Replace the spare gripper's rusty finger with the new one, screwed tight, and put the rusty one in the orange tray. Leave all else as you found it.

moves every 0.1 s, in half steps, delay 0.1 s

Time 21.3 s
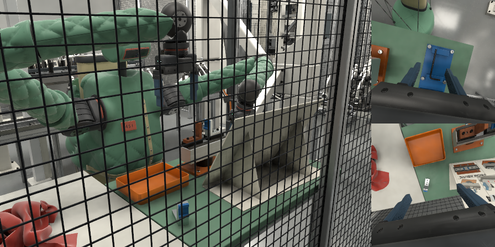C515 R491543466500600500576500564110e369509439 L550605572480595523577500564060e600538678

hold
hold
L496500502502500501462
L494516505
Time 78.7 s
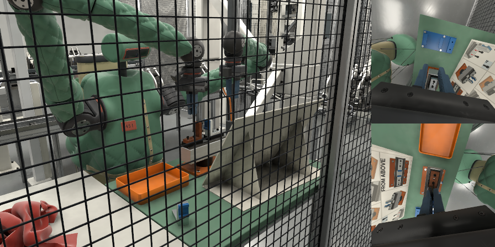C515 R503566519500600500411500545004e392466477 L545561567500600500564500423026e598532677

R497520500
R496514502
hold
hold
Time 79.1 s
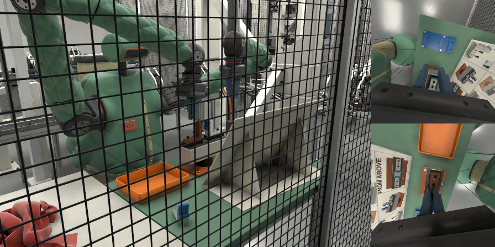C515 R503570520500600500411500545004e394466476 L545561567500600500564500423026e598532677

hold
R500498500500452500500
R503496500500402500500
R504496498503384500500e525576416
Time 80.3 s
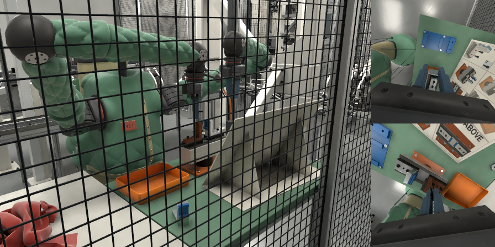C515 R506570521501600499500499400004e404497448 L545561567500600500564500423026e598532677

R495500506502382501500e530566465
R492500507500382500500e530566468
R489500507498384499500e526566470
R489498504500384500500e526566472
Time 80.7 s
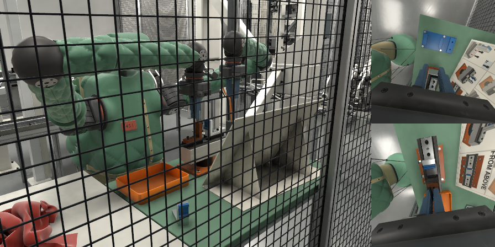C515 R505570523501600500578499437004e409510440 L545561567500600500564500423026e598532677

R489498504500382500500e525568474
R489500501500384500500e526568477
R490500500500384500500e524568478
R491500498500386503500e523564480
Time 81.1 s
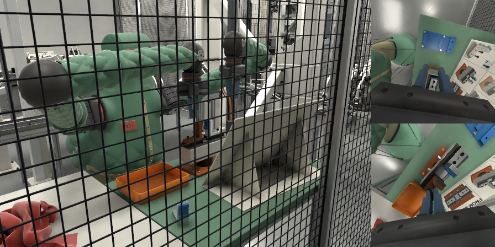C515 R503570523501600499598499520004e414523435 L545561567500600500564500423026e598532677

R491500498499390502500e523564483
R491500498500388500500e521562486
R494498495502388501500e520560487
R492498494500386500500e521564489
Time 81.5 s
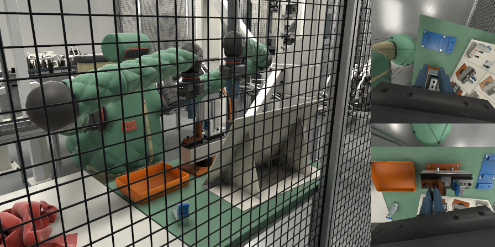C515 R502570522501600500550500586004e417535432 L545561567500600500564500423026e598532677

R494500495500388500500e523564490
R496496499499428502500e512524497
R496492502499488502500e491470505
R494490505500546500500e477442510
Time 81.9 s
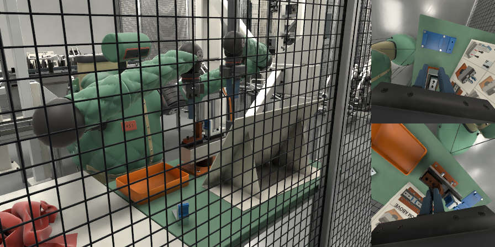C515 R502570521501600500490500599004e420544430 L545561566500600500564500423026e598532677

R496490505502586501500e479442511
R501494506502606501500e483448512
R502498507500610500500
R502498504501614498500e485452516
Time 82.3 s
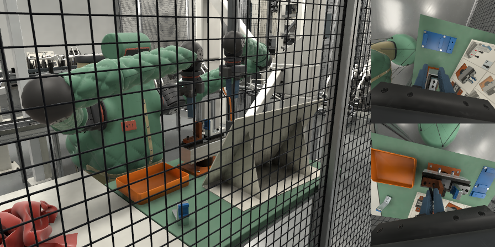C515 R502569522500600500551500586004e416531433 L545561567500600500564500423026e598532677

R502496504501616498500
R502496504501612498500e487448520
R505496504500604500500
R504496501500598500500e499476512
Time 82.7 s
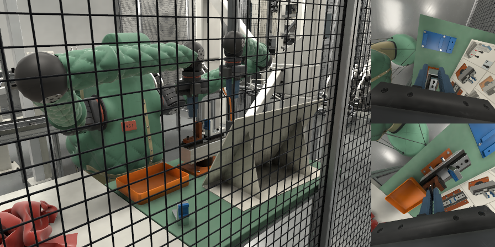C515 R503569523500600500598500518004e412519437 L545561567500600500564500423026e598532677

R506498499500602500500
R504498495501612498500e490460520
R501496496501616498500
R501496496500616500500e485444529
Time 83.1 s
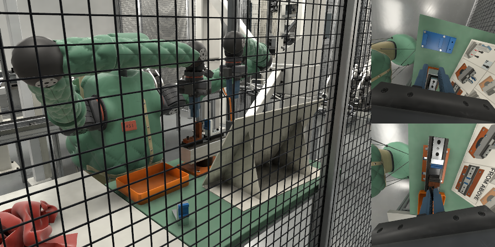C515 R505569522500600500581500442004e409510441 L545561566500600500564500423026e598532677

R502498494500616500500
R502496494500618500500e482442537
R499498492500616500500
R496496492500618500500e481442541
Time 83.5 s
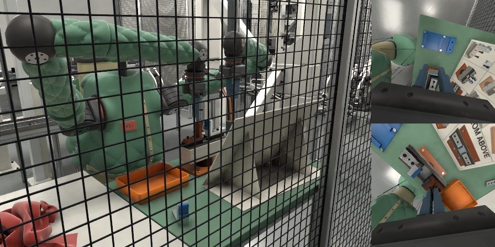C515 R506569521500600501507501400004e404497448 L545561567500600500564500423026e598532677

R493496492500616500500e483440545
R491496495498618499500e484438551
R491496495500616500500e487440553
R492496497500616500500e488440559
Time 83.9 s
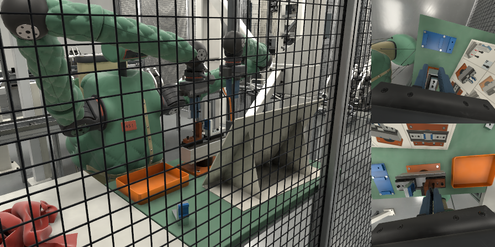C515 R505569520500600500427500432004e399483458 L545561567500600500564500423026e598532677

R491496498500616500500e490438565
R488498499500614500500e492438572
R490496500500598500500e496450560
R492496501500572500500e504476531
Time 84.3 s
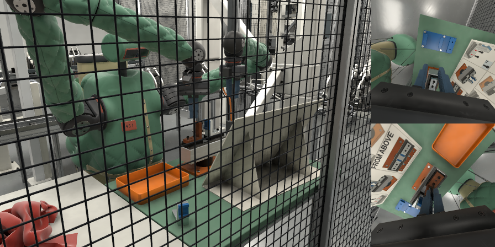C515 R503569519501600500401500510004e394469473 L545561567500600500564500423026e598532677

R494498501500550500500
R496500499500534500500
R497504500500518500500
R496506502
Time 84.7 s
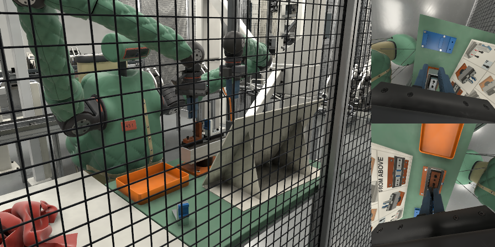C515 R503569519501600500410500544004e393463480 L545561566500600500564500423026e599532676

R497506500
hold
R497506500
hold
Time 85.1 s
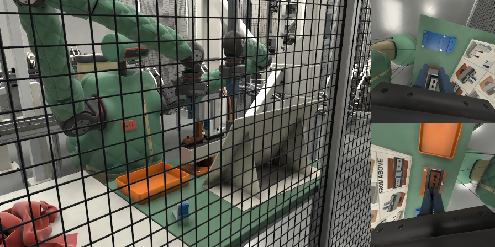C515 R503569519501600500411500545004e393463480 L545561567500600500564500423026e599532677

hold
R497500500
R497492500
R497478500
R496466502
R496470502
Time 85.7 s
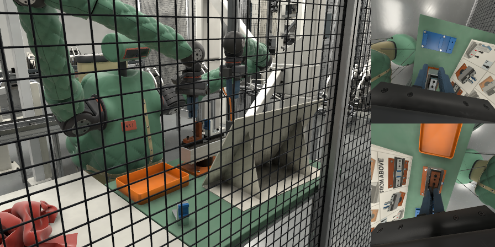C515 R503568519500600500411500545004e392463480 L546561567500600500564500423026e599532677

R496480502
R497490500
R498494499
hold
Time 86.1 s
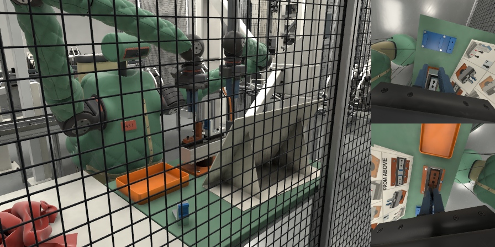C515 R503563520500600500411500545004e391463481 L545561567500600500564500423026e598532677

hold
hold
hold
R497508500
R497518500
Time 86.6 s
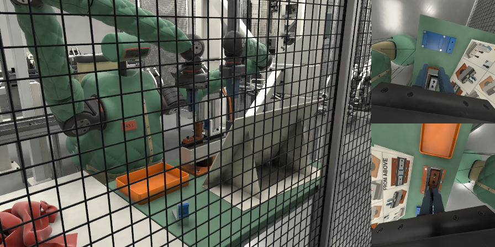C515 R503563520501600500411500545004e391463481 L545561567500600500564500423026e598532677

R497524500
R496524502
R496520502
R497512500
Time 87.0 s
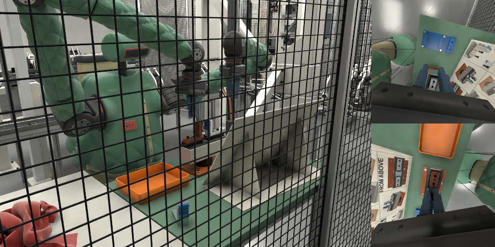C515 R503569520500600500411500545004e393463480 L545561567500600500564500423026e599532677

R497504500
R497500500
hold
hold
R498498499500452500500
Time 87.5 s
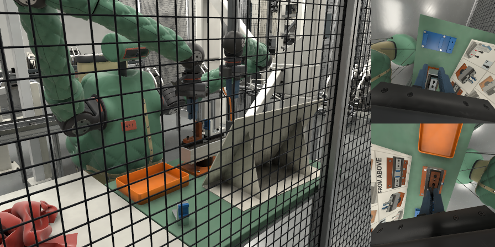C515 R503570520501600500411500545004e394463480 L545561567500600500564500423026e598532677

R502496497500402500500
R504496498500382500500e524576413
R504498501500380500500
R505498504500382500500e531572430
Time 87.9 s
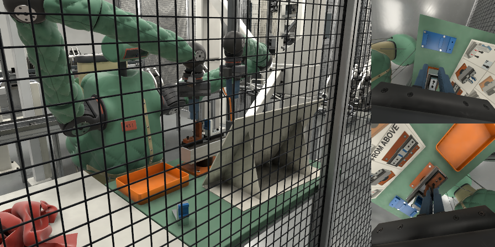C515 R504570519500600500403500477004e396474467 L545561566500600500564500423026e599532676

R502498507500382500500
R501498508500384500500e530570442
R499498507500384500500
R498498509500382500500e532570449
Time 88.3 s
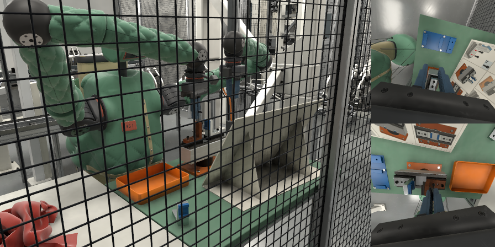C515 R505570520500600499456499410004e401488454 L545561567500600500564500423026e598532677

R497500508502380501500e533568454
R495500509502382501500e532568459
R494500508500384500500e529568462
R492498507500380500500e528568464
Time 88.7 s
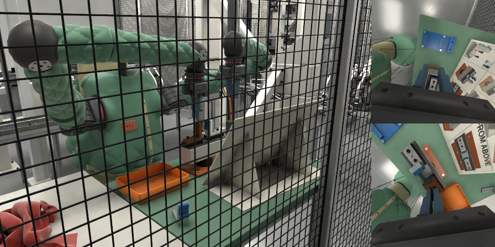C515 R505570522500600500543499410004e406501445 L545561567500600500564500423026e598532677

R491498505500382500500e527568468
R489500504500384500500e525568471
R489500504500382500500e525566474
R489500501500384500500e524566476
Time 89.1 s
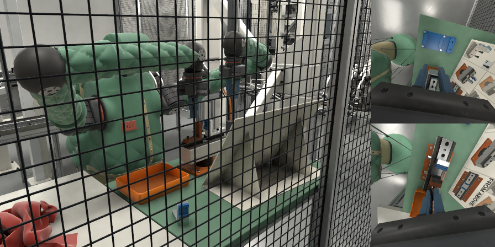C515 R504570523501600499597499477004e411515439 L545561567500600500564500423026e598532677

R490500500502384501500e526568477
R491500498500384503500e524566478
R491498498499384502500e525566481
R491498498500388500500e521564483
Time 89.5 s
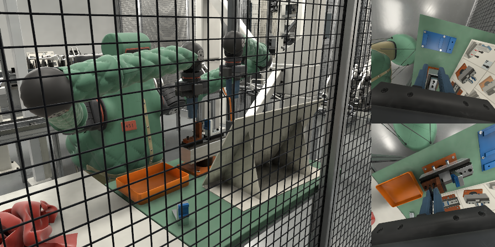C515 R503570523501600500580500560004e415527434 L545561567500600500564500423026e598532677

R492500497500388500500e519562485
R492500494500388500500e523566487
R494500495499388502500e524564488
R497496498500432503500e510520497
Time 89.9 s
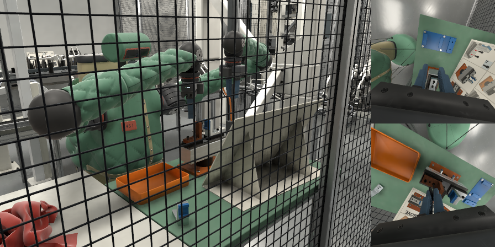C515 R502570521502600500508500600004e419540431 L545561567500600500564500423026e598532677

R496490502500494503500e488466506
R496490505500550500500e477442510
R497492508500590500500e479444511
R499496507500606500500e483448512
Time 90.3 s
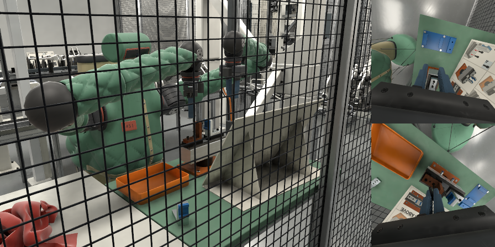C515 R502569522501600500515500599004e417535432 L545561567500600500564500423026e598532677

R504496505500610500500
R502496504501610498500e485450516
R502498504501614498500
R502496504501614498500
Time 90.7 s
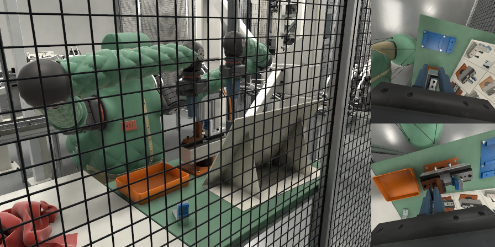C515 R503569523500600500583500555004e413523435 L545561567500600500564500423026e598532677

R505496504500604500500
R504496501500598500500
R504498498501604498500
R502498497501612498500
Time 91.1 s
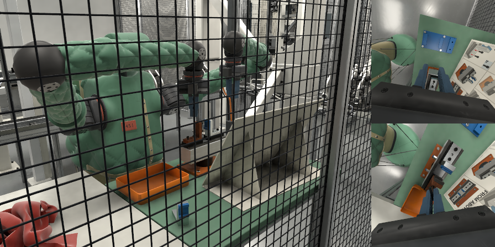C515 R504568523500600500598500480004e410513439 L545561567500600500564500423026e598532677

R502496497500618500500e485446529
R502496494500618500500
R502496494500616500500e483444535
R501498493500618500500
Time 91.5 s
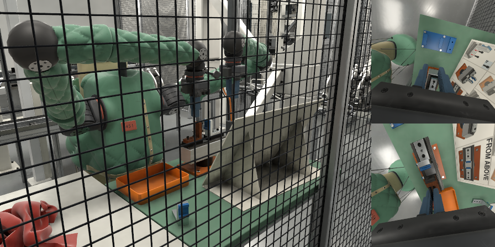C515 R505569522500600500547500412004e406501445 L545561567500600500564500423026e598532677

R496496495498618499500e484440541
R495496494498616499500e481440544
R496496492500618500500e483440548
R495498494500618500500e485440552
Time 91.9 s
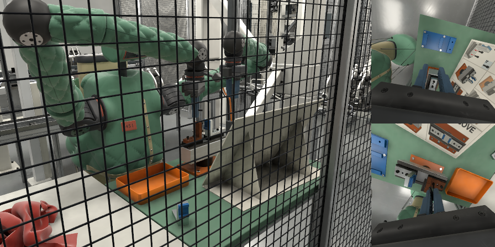C515 R505569521500600500462500408004e401487455 L545561567500600500564500423026e598532677

R494496495500618500500e486438557
R491496495500616500500e487438563
R490496497500614500500e489438570
R490496500500612500500e493444568
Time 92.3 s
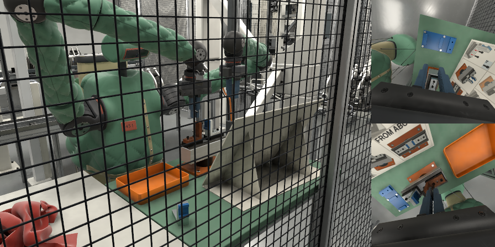C515 R504569519500600501404500472004e396473468 L545561567500600500564500423026e598532677

R492498501500594500500e499468540
R493498499500572500500e506498502
R493498499500550500500e506506492
R494500501500532500500
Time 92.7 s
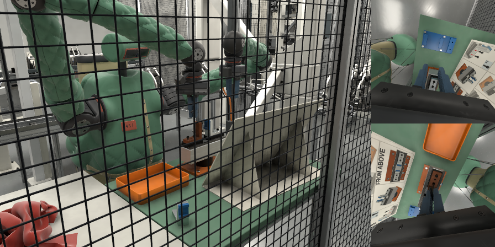C515 R503568520500600500406500535004e393466477 L545561567500600500564500423026e598532677

R496504502500516500500
R498506503
R497506500
hold
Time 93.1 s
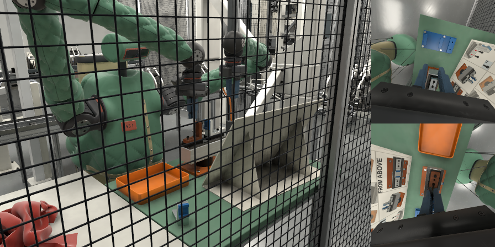C515 R503570520500600500411500545004e394465478 L545561567500600500564500423026e598532677

hold
R500498500500450500500
R503496500498400499500
R504496498500384500500
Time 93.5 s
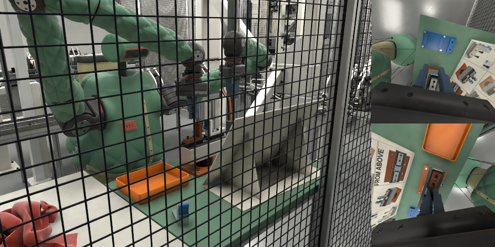C515 R503570520500600500402500520004e394467475 L545561567500600500564500423026e598532676

R503498500501384498500e527572425
R503498502501382498500
R502498507498382499500
R502498507500382500500e534570446
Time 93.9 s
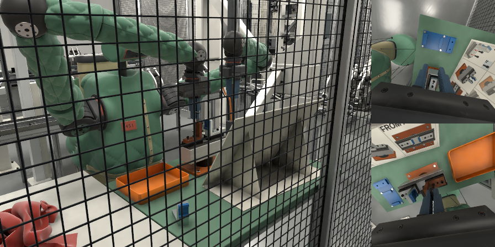C515 R505570520501600500422501437004e398482459 L545561567500600500564500423026e598532677

R501498508500384500500
R498498509500380500500
R495498509500384500500e533568457
R495498509502380501500e531564463
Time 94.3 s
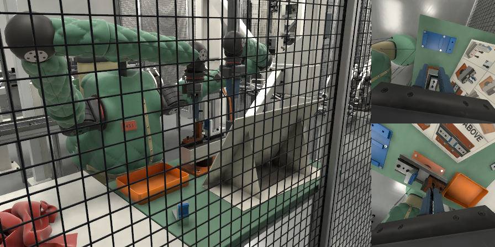C515 R506569521501600500499500400004e404496448 L545561567500600500564500423026e598532677

R492498507500380500500e531566466
R492500507500384500500e530568468
R491500505500382500500e529568469
R491500505499384502500e529566472
